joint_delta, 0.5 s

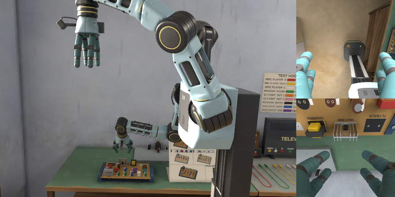R joints -3 27 10 100 -4 -97 -7, 384 -510 127, -2 -51 -86, 100 -3 0, 55, tips 18 -35 131, 19 36 131, -19 35 131, -19 -35 131. L joints 156 14 -139 57 -28 110 -65, 460 181 679, 0 0 -100, 0 -100 0, 112, tips 19 66 131, 19 -66 131, -19 -66 131, -19 66 131. Torso joints 807. Base. Camera 308 956 702, -5 -98 -17, -100 4 3

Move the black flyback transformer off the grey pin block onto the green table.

R502512516488513509486491t500505499i500493499m500493499r500507499 L500499500498500501500500 B500500500
